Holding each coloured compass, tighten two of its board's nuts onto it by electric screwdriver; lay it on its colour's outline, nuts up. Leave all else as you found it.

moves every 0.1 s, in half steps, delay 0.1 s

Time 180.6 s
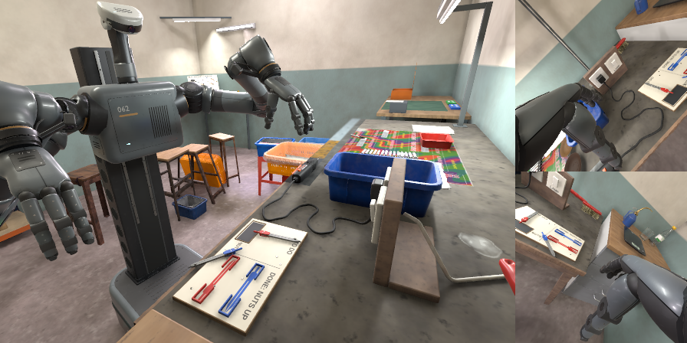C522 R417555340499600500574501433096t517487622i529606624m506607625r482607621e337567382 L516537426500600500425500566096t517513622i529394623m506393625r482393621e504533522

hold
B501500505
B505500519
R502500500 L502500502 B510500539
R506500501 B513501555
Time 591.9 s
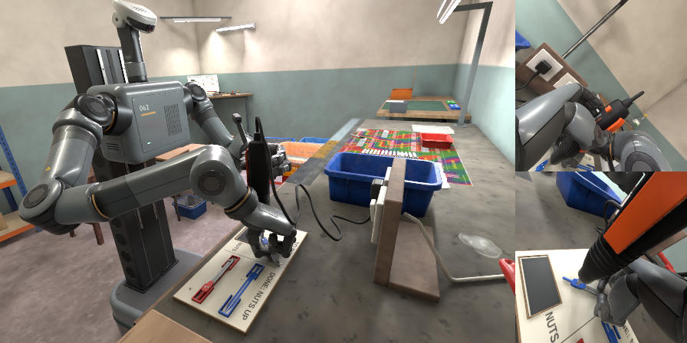C522 R502588356498600499599503511000t517534608i524553609m506545563r487539558e394559365 L498544371470499405405504530037t518480624i526425625m506426624r487463560e469580504

hold
hold
hold
hold
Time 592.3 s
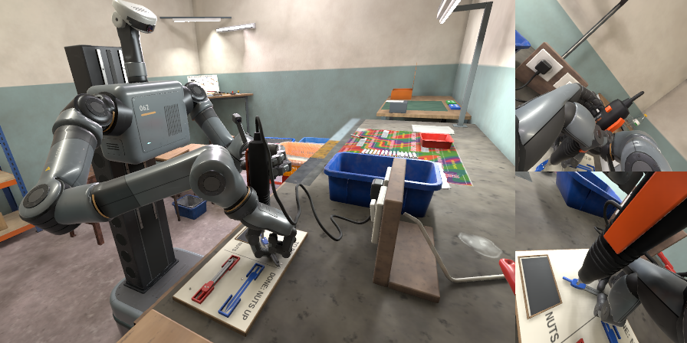C522 R502588356498600499599503511000t517534608i524553609m506545563r487539558e394559365 L498544371470499405405504530037t518480624i526425625m506426624r487463560e469580504

hold
L500498502
hold
hold
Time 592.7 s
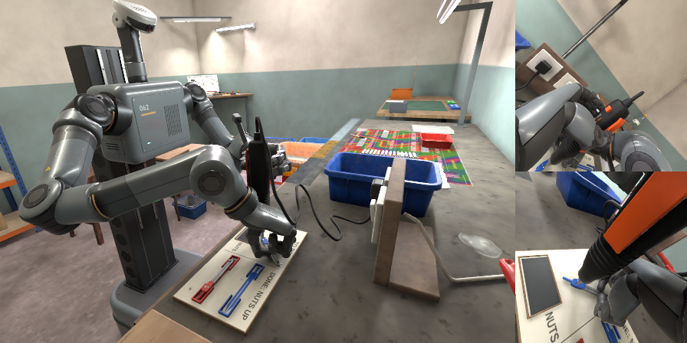C522 R502588356498600499599503511000t517534608i524553609m506545563r487539558e394559365 L498544371470499405405504530037t518480624i526425625m506426624r487463560e469580504

hold
hold
hold
hold
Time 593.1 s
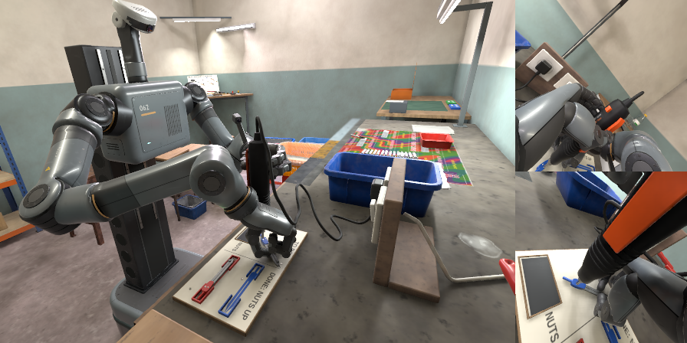C522 R502588356498600499599503511000t517534608i524553609m506545563r487539558e394559365 L498544371470499405405504530037t518480624i526425625m506426624r487463560e469580504

hold
hold
hold
hold
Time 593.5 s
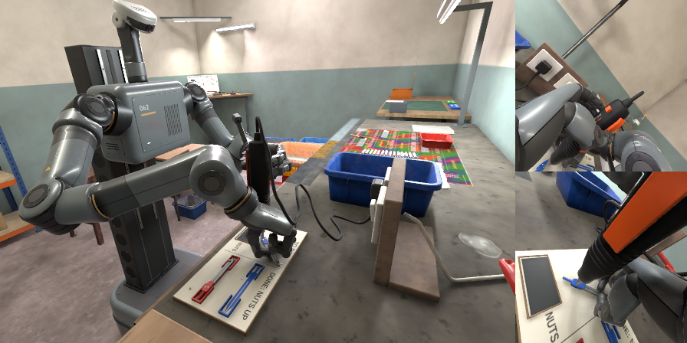C522 R502588356498600499599503511000t517534608i524553609m506545563r487539558e394559365 L498544371470499405405504530037t518480624i526425625m506426624r487463560e469580504

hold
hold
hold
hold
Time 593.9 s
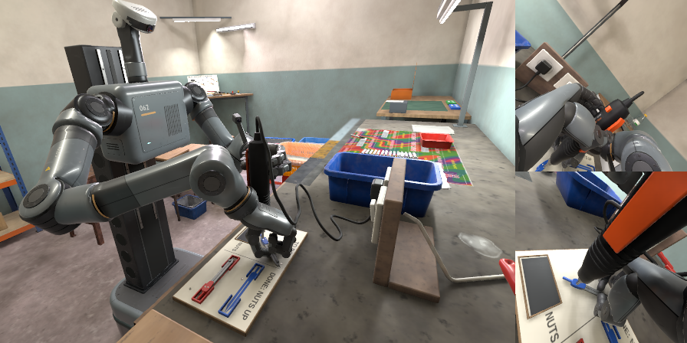C522 R502588356498600499599503511000t517534608i524553609m506545563r487539558e394559365 L498544371470499405405504530037t518480624i526425625m506426624r487463560e469580504

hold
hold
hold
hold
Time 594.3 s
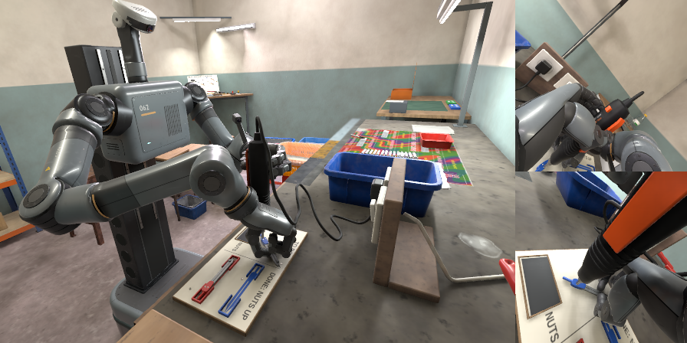C522 R502588356498600499599503511000t517534608i524553609m506545563r487539558e394559365 L498544371470499405405504530037t518480624i526425625m506426624r487463560e469580504

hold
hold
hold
L500500500
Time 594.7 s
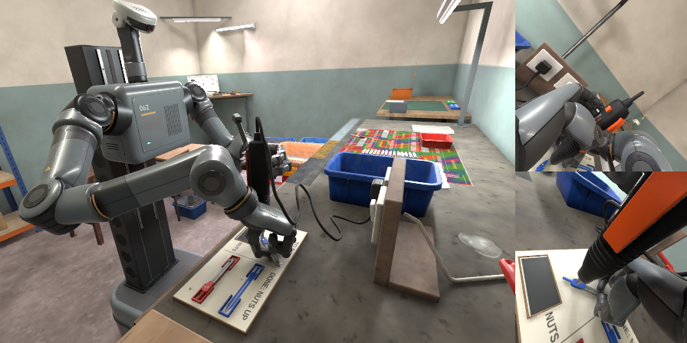C522 R502588356498600499599503511000t517534608i524553609m506545563r487539558e394559365 L498544371470499405405504530037t518480624i526425625m506426624r487463560e469580504

hold
hold
hold
hold
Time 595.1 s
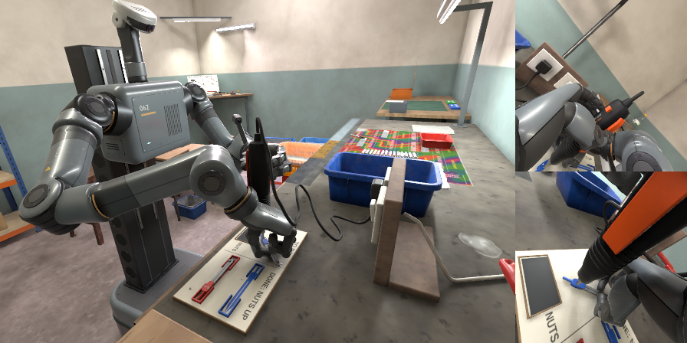C522 R502588356498600499599503511000t517534608i524553609m506545563r487539558e394559365 L498544371470499405405504530037t518480624i526425625m506426624r487463560e469580504

hold
hold
hold
L500500502
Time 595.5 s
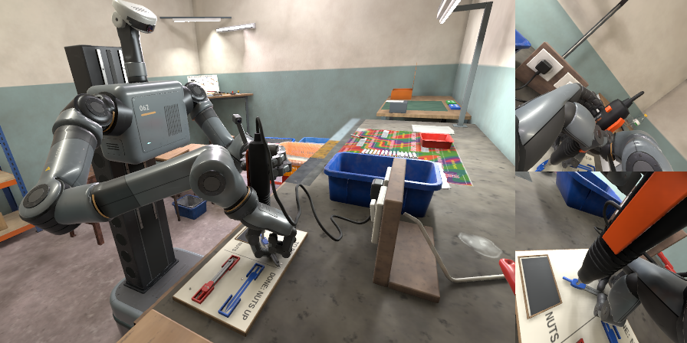C522 R502588356498600499599503511000t517534608i524553609m506545563r487539558e394559365 L498544371470499405405504530037t518480624i526425625m506426624r487463560e469580504

hold
hold
L498498500
hold
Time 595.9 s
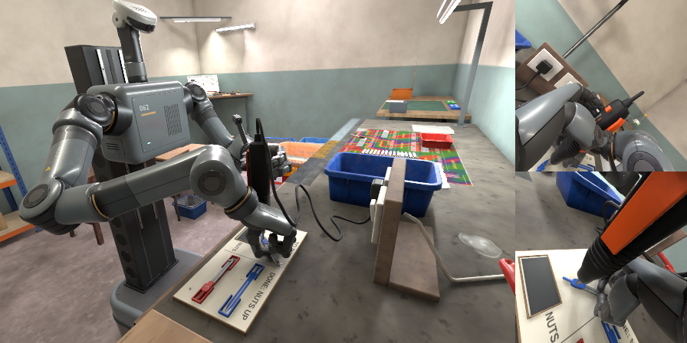C522 R502588356498600499599503511000t517534608i524553609m506545563r487539558e394559365 L498545371470499405405504530037t518480624i526425625m506426624r487463560e469580504

L500500500
hold
hold
hold
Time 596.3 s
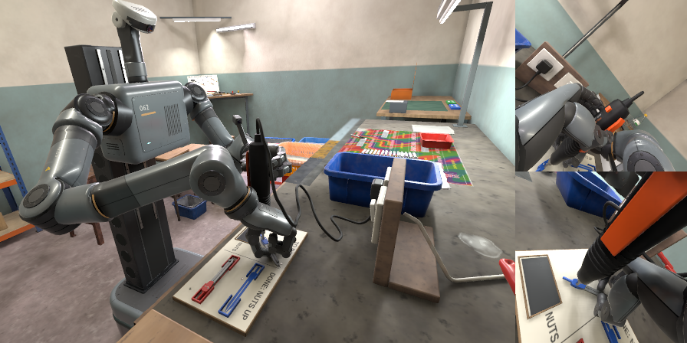C522 R502588356498600499599503511000t517534608i524553609m506545563r487539558e394559365 L498545371470499405405504530037t518480624i526425625m506426624r487463560e469580504

hold
hold
hold
hold
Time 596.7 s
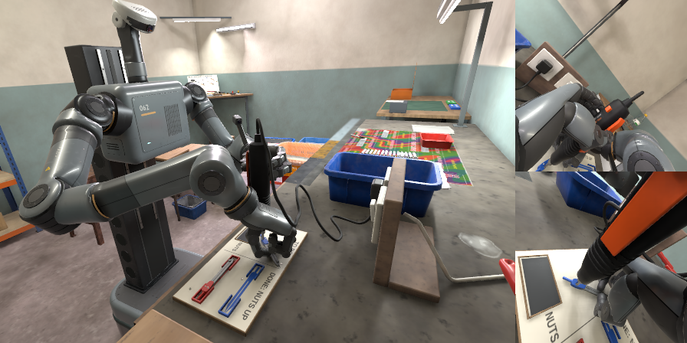C522 R502588356498600499599503511000t517534608i524553609m506545563r487539558e394559365 L498545371470499405405504530037t518480624i526425625m506426624r487463560e469580504

hold
hold
hold
hold
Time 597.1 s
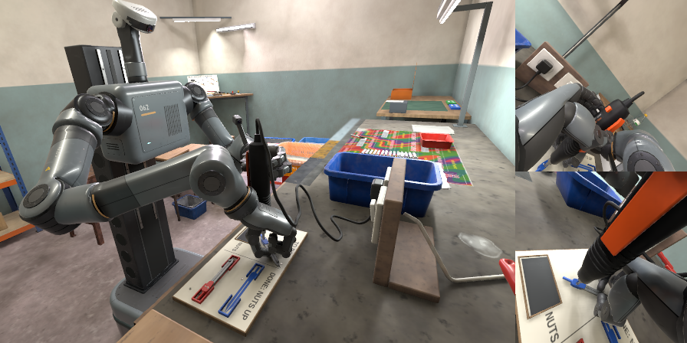C522 R502588356498600499599503511000t517534608i524553609m506545563r487539558e394559365 L498545371470499405405504530037t518480624i526426625m506426624r487463560e469580504

hold
hold
R500500500
hold
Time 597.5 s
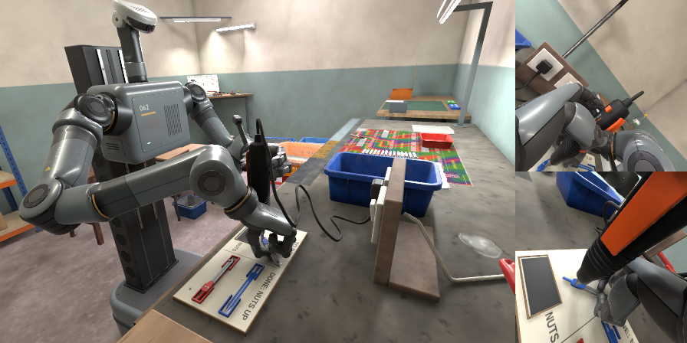C522 R502588356498600499599503511000t517534608i524553609m506545563r487539558e394559366 L498545371470499405405504530037t518480624i526426625m506426624r487463560e469580504

hold
hold
hold
hold
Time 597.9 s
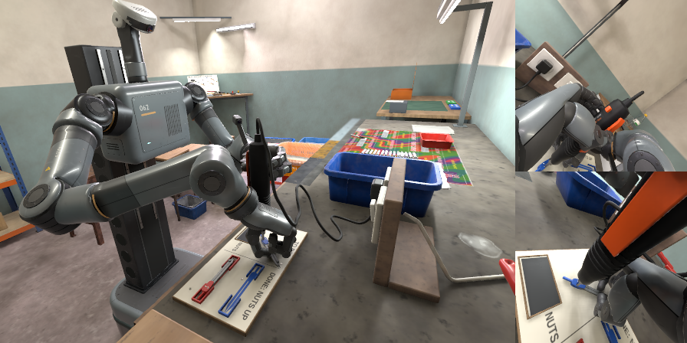C522 R502588356498600499599503511000t517534608i524553609m506545563r487539558e394559365 L498545371470499405405504530037t518480624i526426625m506426624r487463560e469580504

L498500500
hold
hold
hold
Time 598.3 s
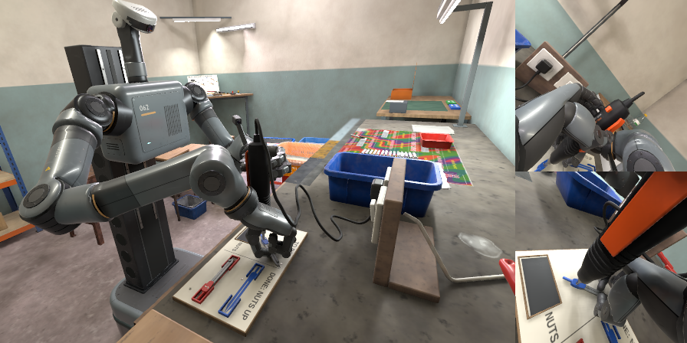C522 R502588356498600499599502511000t517534608i524553609m506545563r487539558e394559365 L498545371470499405405504530037t518480624i526426625m506426624r487463560e469580504

hold
hold
hold
hold
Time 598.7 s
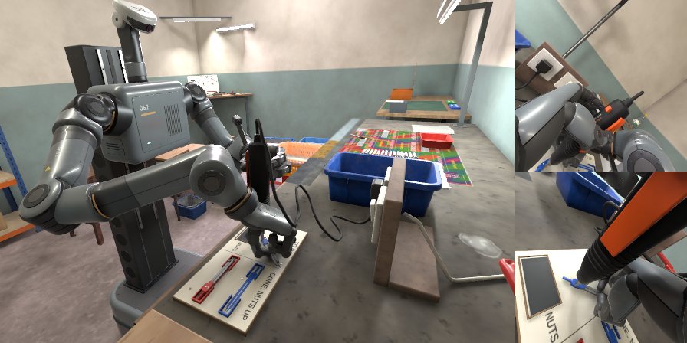C522 R502588356498600499599502511000t517534608i524553609m506545563r487539558e394559366 L498545371470499405405504530037t518480624i526426625m506426624r487463560e469580504

hold
hold
hold
L500498500
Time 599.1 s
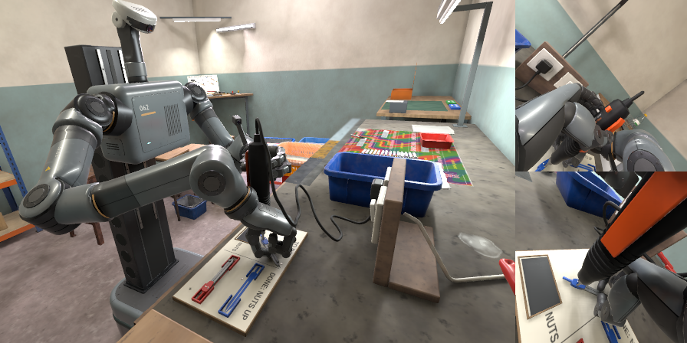C522 R502588356498600499599502511000t517534608i524553609m506545563r487539558e394559366 L498545371470499405405504530037t518480624i526426625m506426624r487463560e469580504

L500496500
L500492502
L500490502
L498490500
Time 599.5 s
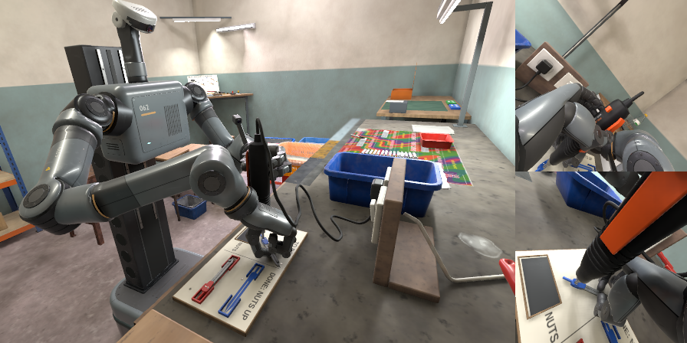C522 R502588356498600499599502511000t517534608i524553609m506545563r487539558e394559365 L498544371470499405405504530037t518480624i526426625m506426624r487463560e469580504

L498494500
hold
hold
hold
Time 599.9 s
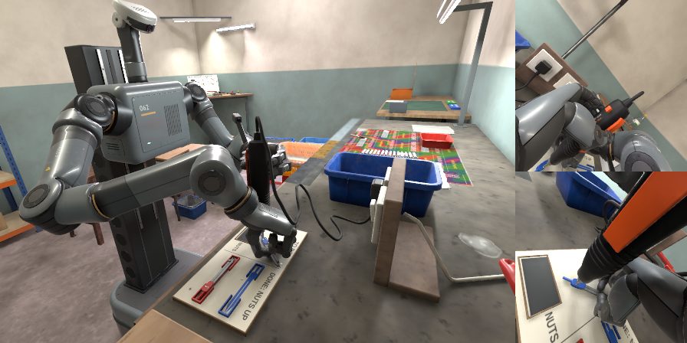C522 R502588356498600499599502511000t517534608i524553609m506545563r487539558e394559365 L498544371470499405405504530037t518480624i526426625m506426624r487463560e469580504

hold
hold
hold
hold
